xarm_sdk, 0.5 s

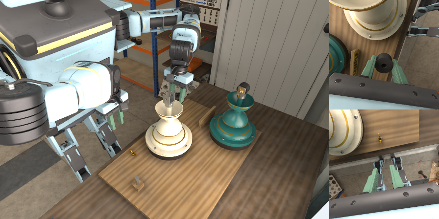R 266 -5 968, 0 0 -100, 1 -100 0, 29. L 352 257 973, 1 -7 -100, -100 0 -1, 38. Base. Camera 773 -351 1529, -48 60 -65, 78 62 -1
right.set_servo_cartesian([265.8, -4.7, 967.5, -179.7, 0.1, 0.6])
right.set_gripper_position(227)
left.set_servo_cartesian([352.0, 256.6, 972.7, -179.6, -4.0, -90.3])
left.set_gripper_position(295)
base.move(0.0, 0.0, 0.0)

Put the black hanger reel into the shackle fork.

right.set_servo_cartesian([265.5, -4.4, 967.8, -179.7, 0.1, 0.6])
left.set_servo_cartesian([375.3, 212.5, 1089.6, -180.2, -37.8, -90.1])
left.set_gripper_position(218)
